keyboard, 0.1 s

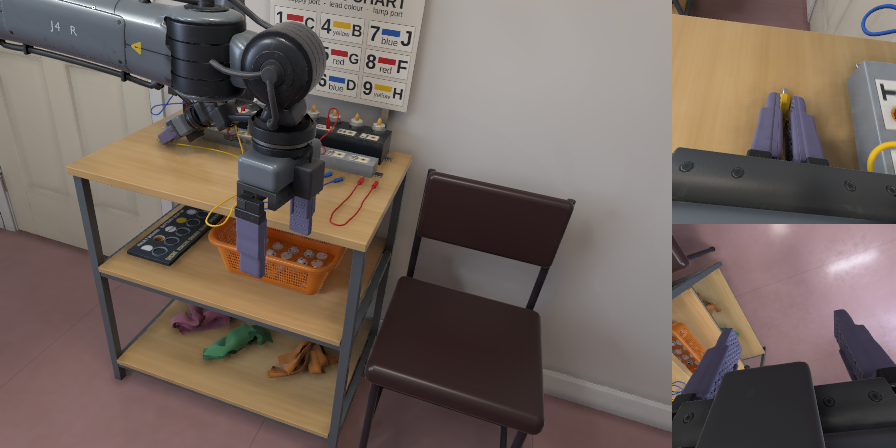R -39 331 488, 0 100 0, -45 0 -89, 94. L -413 543 1266, -73 60 32, 41 1 91, 11. Base. Camera 564, 5 52 85, 100 -9 0

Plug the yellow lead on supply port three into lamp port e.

L> r12 x11
